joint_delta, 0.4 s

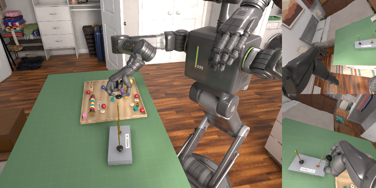R joints 89 36 -78 115 51 -105 120, 499 -131 201, 22 22 -95, 71 -70 0, 12, tips 18 27 106, 18 64 108, 7 43 69, -10 41 61, -22 40 55. L joints 132 54 -76 112 98 -105 60, 363 219 439, 0 0 -100, -100 0 0, 96, tips 15 12 123, 21 -106 124, 4 -106 125, -13 -107 122, -28 -104 102. Torso joints 314. Base. Camera 887 484 643, -55 -66 -51, -77 64 0

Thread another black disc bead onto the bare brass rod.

R497474495466489508495497t500501499i500497499m500500501r500499501l500500500 B500500500
